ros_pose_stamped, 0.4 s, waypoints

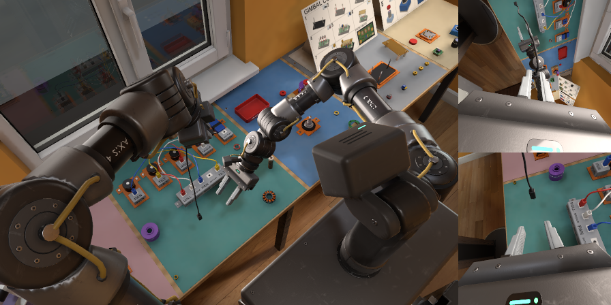R 466 -35 125, 0 71 -71, 100 0 0, 40. L 445 6 524, 13 -37 -92, 83 -47 30, 13. Base. Camera 32 243 1130, 46 -33 -83, -64 -77 -5
right_pose: {position: {x: 0.4658, y: -0.0346, z: 0.1246}, orientation: {x: -0.654, y: -0.652, z: -0.271, w: 0.271}}
right_gripper: {position: 0.0398}
left_pose: {position: {x: 0.4450, y: 0.0059, z: 0.5243}, orientation: {x: 0.856, y: 0.477, z: -0.035, w: 0.198}}
left_gripper: {position: 0.0128}
base: {forward: 0.0000, left: 0.0000, turn_left: 0.000}

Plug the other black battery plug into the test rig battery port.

right_pose: {position: {x: 0.4711, y: 0.0275, z: 0.1120}, orientation: {x: -0.680, y: -0.629, z: -0.280, w: 0.251}}
right_gripper: {position: 0.0278}
left_gripper: {position: 0.0000}
base: {forward: 0.0001, left: 0.0000, turn_left: 0.000}
